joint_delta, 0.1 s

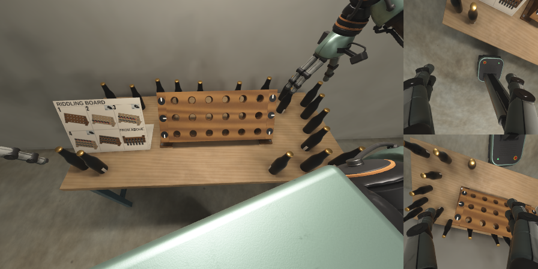R joints 23 89 104 -85 112 105, 391 -510 471, 0 0 -100, 0 100 0, 126, tips 0 -75 146, 12 74 147, -12 74 147. L joints -9 140 119 -47 60 -69, 411 361 441, 0 0 -100, 0 -100 0, 126, tips 0 75 145, 12 -74 147, -12 -74 147. Torso joints 789. Base. Head -21 55. Camera 120 -26 780, 53 -20 -82, -36 -93 0

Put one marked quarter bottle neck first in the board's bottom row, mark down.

R520475499482526502500 L501500500500501500500
